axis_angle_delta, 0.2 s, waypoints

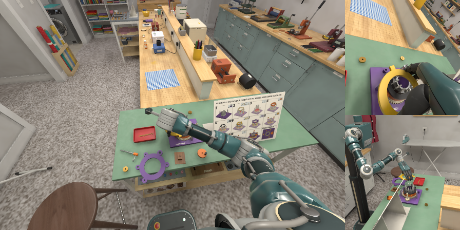R 521 -95 157, 3 2 -100, 80 -60 1, 96, tips 15 -15 121, 22 110 122, 4 108 125, -13 105 122, -29 106 100. Base. Head -10 50. Camera 129 -17 731, 63 -11 -77, -18 -98 0

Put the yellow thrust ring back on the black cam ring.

position: 3.1 -4.4 -0.4; rotation: 0.01 -0.03 -1.00 8.8; gripper: 9.4; thumb: -0.3 1.1 0.2; index: -0.1 -1.1 0.4; middle: 0.0 -1.0 0.2; ring: 0.0 -0.3 0.0; little: 0.0 0.0 0.0
base: 0.0 0.0 0.0
head: 0.1 0.0
